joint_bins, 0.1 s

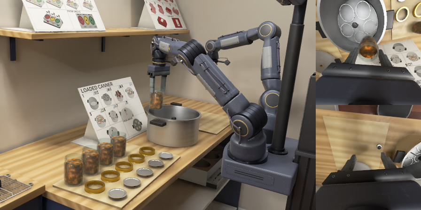R joints -15 13 -29 93 -14 72 -18, 431 -339 232, 0 0 -100, -17 99 0, 76. L joints -14 50 27 55 -37 92 23, 560 23 249, 0 0 -100, 26 96 0, 61. Torso joints 538. Base. Camera -241 1505 613, 46 -85 -25, -87 -49 7

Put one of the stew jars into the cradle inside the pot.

128 128 128 128 128 128 128 175 123 132 127 122 128 130 130 111 128 128 128 128
